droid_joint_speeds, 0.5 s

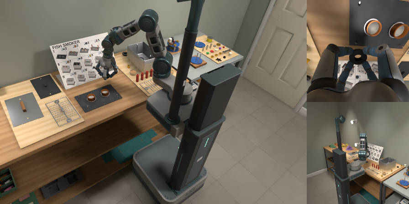R joints -10 -32 16 118 4 38 -11, 513 267 114, 14 5 -99, 63 77 13, 45, tips 0 -31 157, 32 0 157, 0 33 157, -32 0 157. Torso joints 593. Base. Camera -636 827 1063, 55 -48 -68, -59 -80 9

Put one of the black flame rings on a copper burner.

[-0.40, -0.07, 0.23, -0.18, 0.12, -0.06, 0.41, 0.81, 0.000, 0.000, 0.000, 0.000, 0.000, 0.000, 0.000, 0.000, 0.000, 0.000, 0.000, 0.000, 0.000, 0.000, 0.000, 0.000]
